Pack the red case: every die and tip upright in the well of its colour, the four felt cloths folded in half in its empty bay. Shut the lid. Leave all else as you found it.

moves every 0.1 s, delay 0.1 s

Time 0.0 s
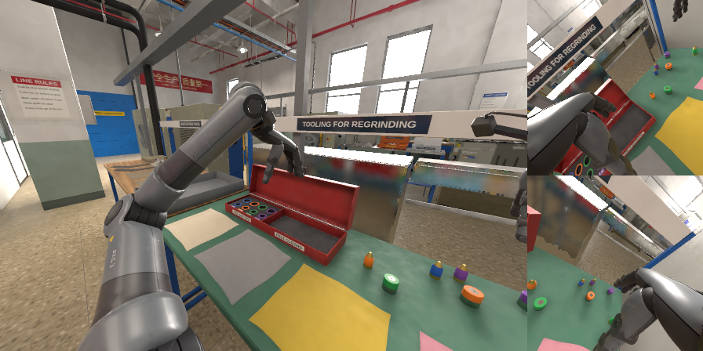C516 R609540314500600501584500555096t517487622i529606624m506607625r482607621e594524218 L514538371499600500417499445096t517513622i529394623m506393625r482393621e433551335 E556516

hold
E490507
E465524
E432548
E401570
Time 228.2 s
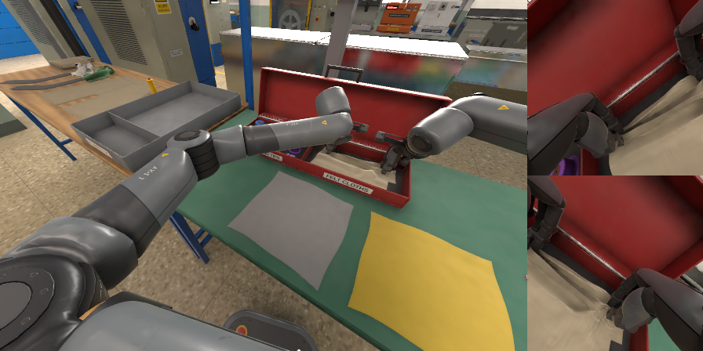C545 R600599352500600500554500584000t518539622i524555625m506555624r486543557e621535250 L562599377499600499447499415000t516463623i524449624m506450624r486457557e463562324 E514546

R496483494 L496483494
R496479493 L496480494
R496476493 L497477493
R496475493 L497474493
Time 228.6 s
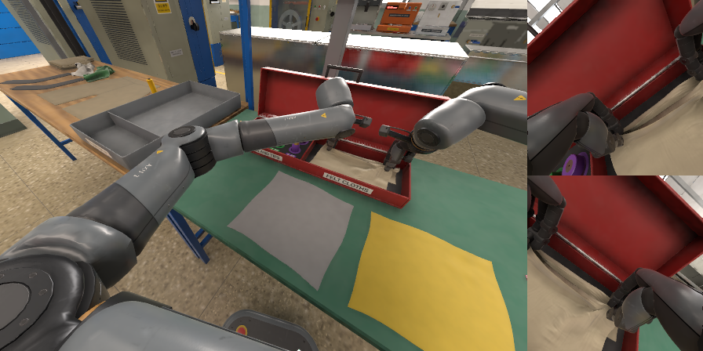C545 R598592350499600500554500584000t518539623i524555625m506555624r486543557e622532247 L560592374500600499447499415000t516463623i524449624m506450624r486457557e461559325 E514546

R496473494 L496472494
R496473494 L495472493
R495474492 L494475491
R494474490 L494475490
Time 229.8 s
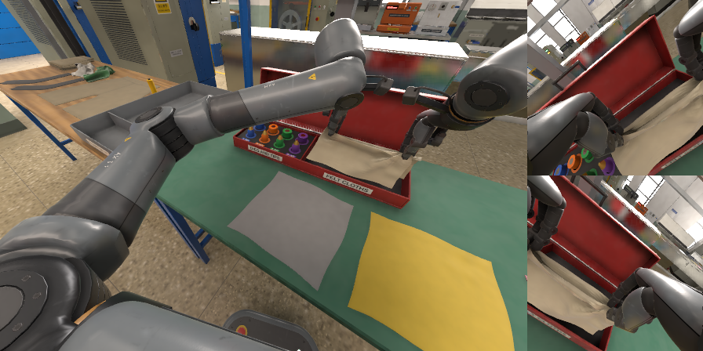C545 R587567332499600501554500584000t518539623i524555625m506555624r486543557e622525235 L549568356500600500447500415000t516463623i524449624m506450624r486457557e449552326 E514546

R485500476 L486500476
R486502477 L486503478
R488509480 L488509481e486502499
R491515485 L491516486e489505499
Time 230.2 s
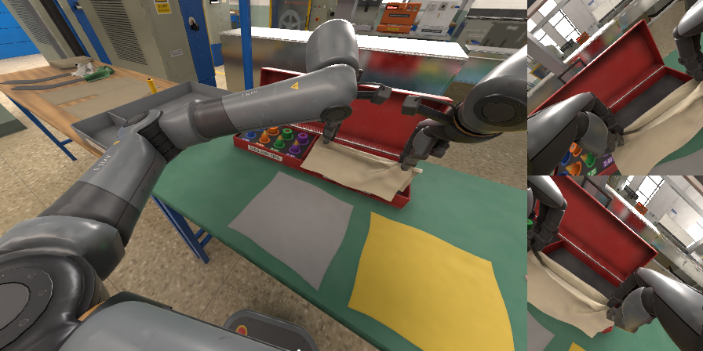C545 R581568322499600501554500584000t518539623i524555625m506555624r486543557e623525230 L543569346500600500447500415000t516463623i524449624m506450624r486457557e443553326 E514546

R497521496e500501498 L498521496
R503523506 L504523506
R508521514 L508522515
R512519518 L511518519
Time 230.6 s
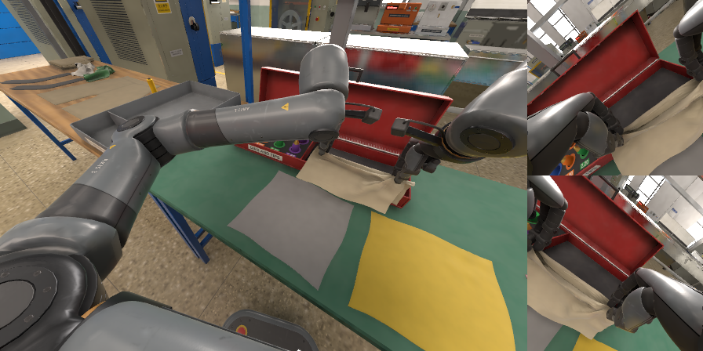C545 R580576321499600500554500584000t518539623i524555625m506555624r486543557e623526231 L542577346500600499447499415000t516463623i524449624m506450624r486457557e442557326 E514546

R512516519 L512516520
R512515519 L512515519
R512516519 L511516519
R512516520 L511516519
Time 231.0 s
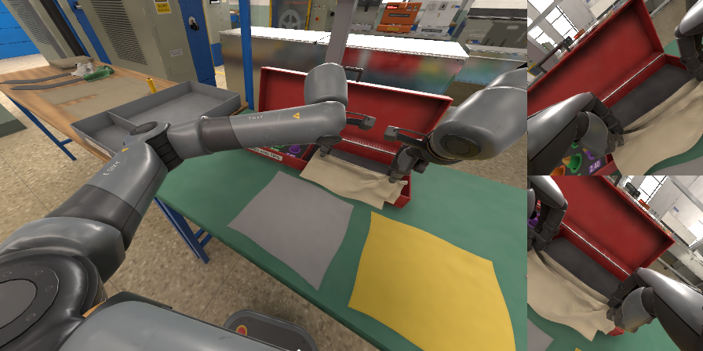C545 R586584330499600500554500584000t518539623i524555625m506555624r486543557e623528236 L548585355499600499447499415000t516463623i524449624m506450624r486457557e447559326 E514546

R512516519 L511517520
R512516518 L511516519
R511516517 L510516517
R509515515 L509515514
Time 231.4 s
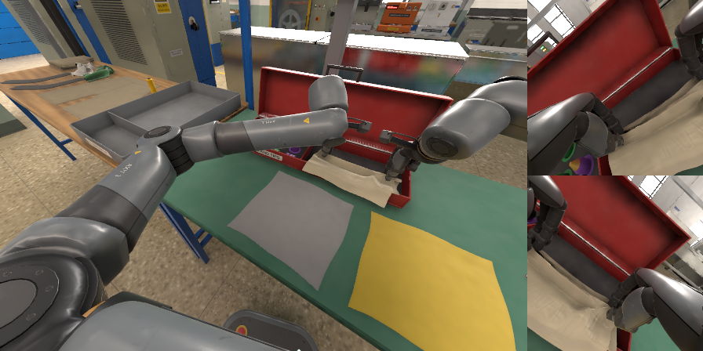C545 R591591338499600500554501584000t518539623i524555625m506555624r486543557e623531241 L553592363499600499447499415000t516463623i524449624m506450624r486457557e452562325 E514546

R507514511 L506514511
R504512507 L503513507
R502510503 L502511503
R501508501 L501507501
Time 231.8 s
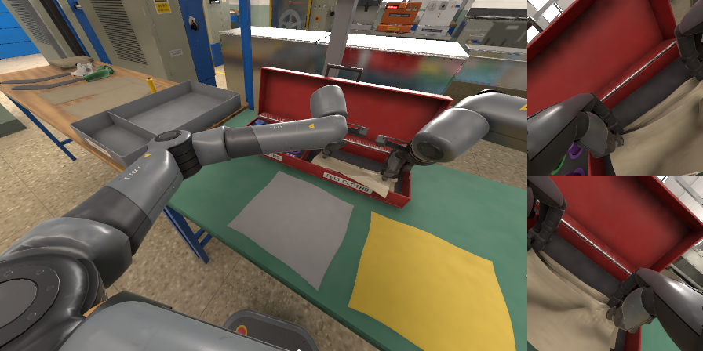C545 R593597342499600500554500584000t518539623i524555625m506555624r486543557e623533244 L555598366499600499447499415000t516463623i524449624m506450624r486457557e454564325 E514546

R500505500 L500504501
hold
L500501500
R500500500
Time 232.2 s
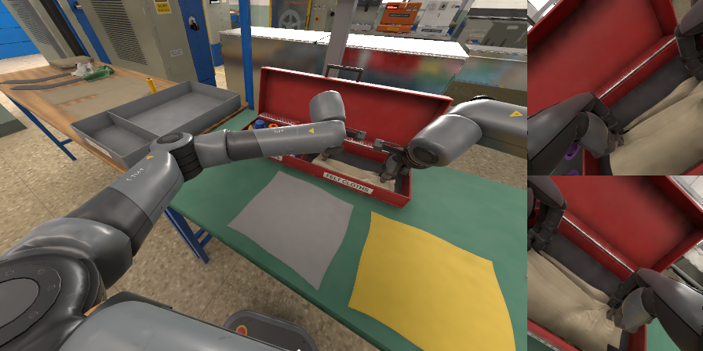C545 R593598342500600500554500584000t518539623i524555625m506555624r486543557e623533244 L555599366500600499447499415000t516463623i524449624m506450624r486457557e454564325 E514546

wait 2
R500501500 L499501500
L499502500
R500502500 L499503500
R500502500 L500503500
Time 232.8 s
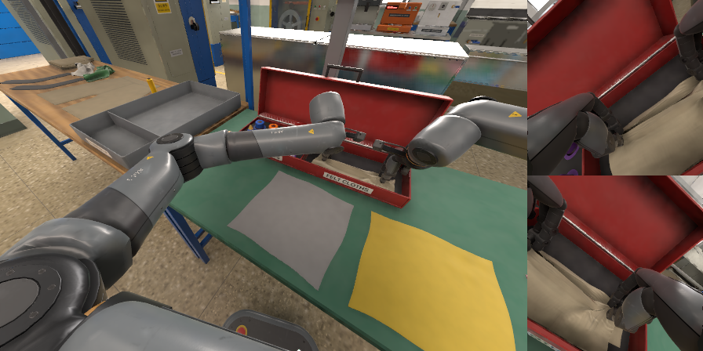C545 R593598342500600500554500584000t518539623i524555625m506555624r486543557e623533244 L555599366500600499447499415000t516463623i524449624m506450624r486457557e454565325 E514546

hold
R500501499
L499501500
Le500497501
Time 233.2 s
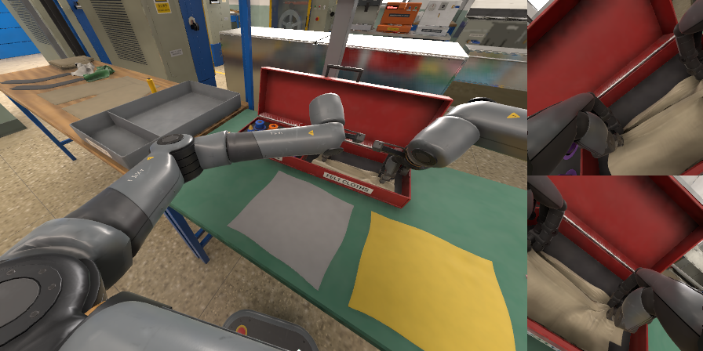C545 R593599342500600500554500584000t518539623i524555625m506555624r486543557e623533244 L555600366500600499447499415000t516463623i524449624m506450624r486457557e454565325 E514546

hold
hold
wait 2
R500501500
L500501500
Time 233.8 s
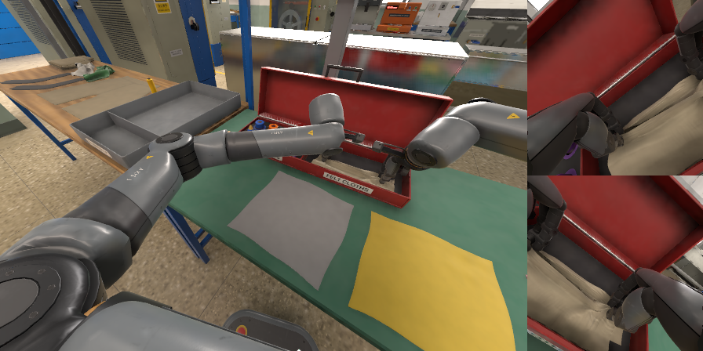C545 R593599342500600500554500584000t518539623i524555625m506555624r486543557e623533244 L555600366500600499447499415000t516463623i524449624m506450624r486457557e453564325 E514546

R501501500
R501501500
hold
R500501500
R500502500
hold
R500501500
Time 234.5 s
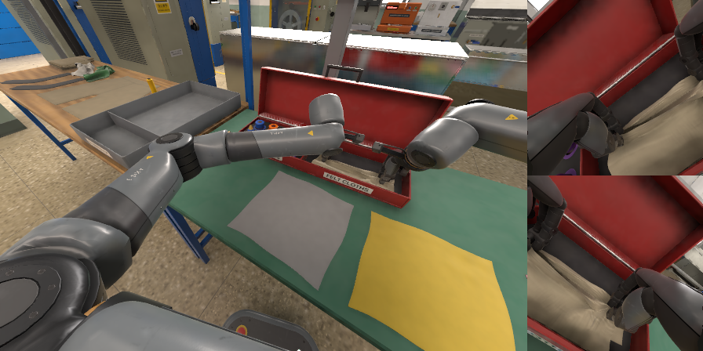C545 R593599342500600500554500584000t518539623i524555625m506555624r486543557e623534244 L555600366500600499447499415000t516463623i524449624m506450624r486457557e453564325 E514546

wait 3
R501501501 L501501501
R502501503 L501501503
R502501504 L502501504
R503501504 L502501504
R503501504 L502501504
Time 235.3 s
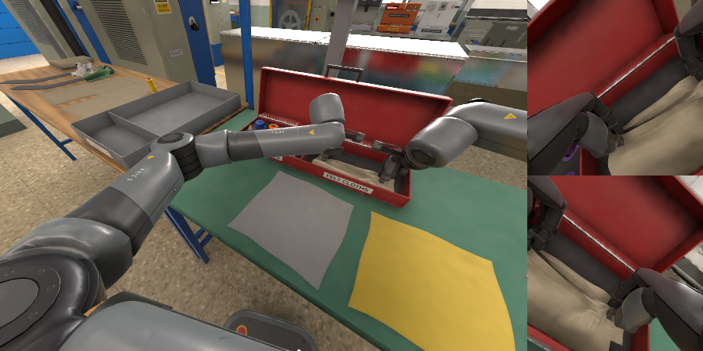C545 R594599343500600500554500584000t518539623i524555625m506555624r486543557e623534245 L556600368500600499447499415000t516463623i524449624m506450624r486457557e455564325 E514546

R503501504 L502500504
R503501504 L503501505
R503501504 L503501505
R502501504 L502501504
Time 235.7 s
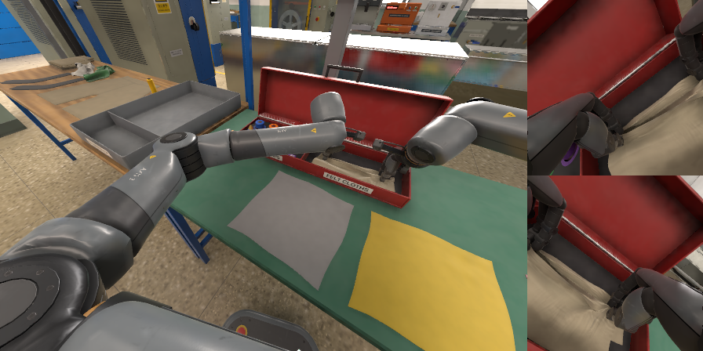C545 R595599345500600500554500584000t518539623i524555625m506555624r486543557e623534246 L557600369500600499447499415000t516463623i524449624m506450624r486457557e456564325 E514546

R502501504 L502501504
R502501503 L502501503
R502501502 L501501502
L500501502
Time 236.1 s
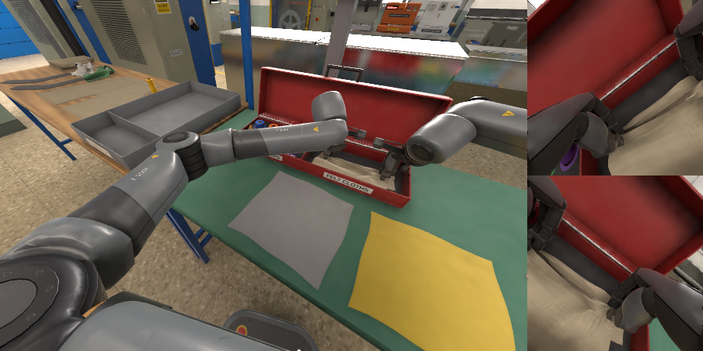C545 R596599346500600500554500584000t518539623i524555625m506555624r486543557e623534247 L558600370500600499447499415000t516463623i524449624m506450624r486457557e457564325 E514546

hold
L500501501
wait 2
R500499501 L500499500
R500496500 L500496500
R500493500 L500493500
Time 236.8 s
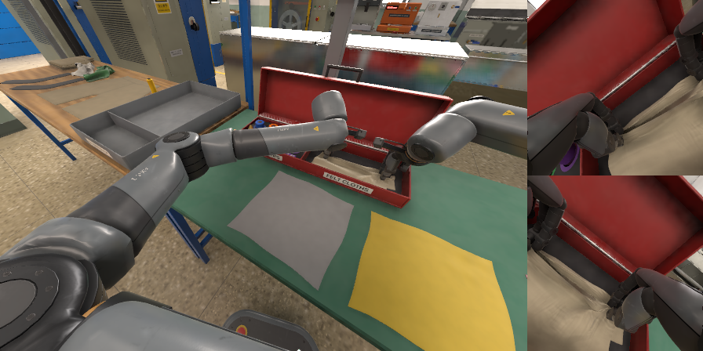C545 R596599346500600500554500584000t518539623i524555625m506555624r486543557e623534247 L558600370500600499447499415000t516463623i524449624m506450624r486457557e457563325 E514546

R500489499 L499489499
R499485499 L499485498
R499482498 L499482498
R499479498 L498479498
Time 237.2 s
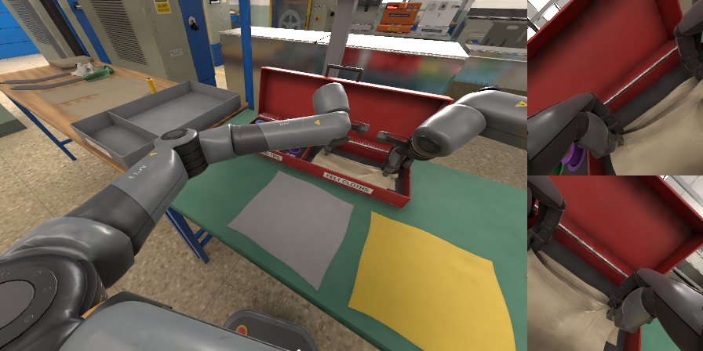C545 R596593346500600500554500584000t518539623i524555625m506555624r486543557e623533245 L558594370500600499447499415000t516463623i524449624m506450624r486457557e457561325 E514546

R498477498 L498476497
R498477496 L497476495
R497477494 L497476494
R495477493 L495477493
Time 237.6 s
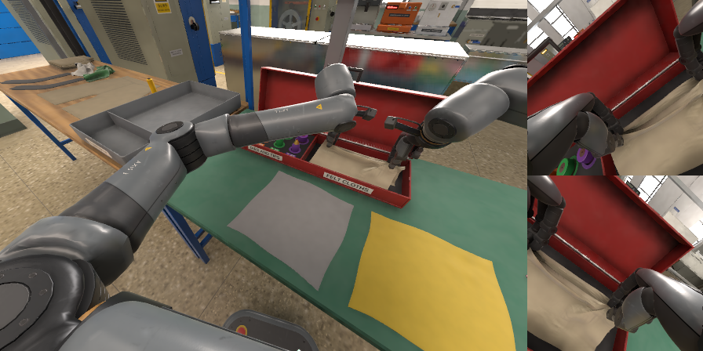C545 R594582344499600500554500584000t518539623i524555625m506555624r486543557e622530243 L556583368500600499447499415000t516463623i524449624m506450624r486457557e457557326 E514546

R495478491 L494477491e494488501
R494479490 L493479489
R493480488 L493480487
R492481487 L492481487
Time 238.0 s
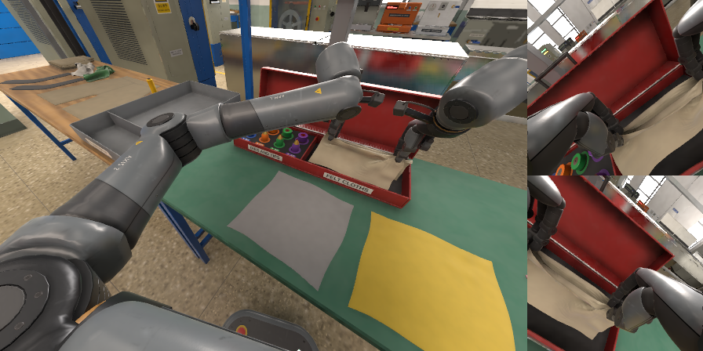C545 R592574340499600500554500584000t518539623i524555625m506555624r486543557e622528240 L554575364500600499447499415000t516463623i524449624m506450624r486457557e454553326 E514546

R491482487 L492481487
R491484486 L491483485
R491485485 L490484484
R491487485 L490489484
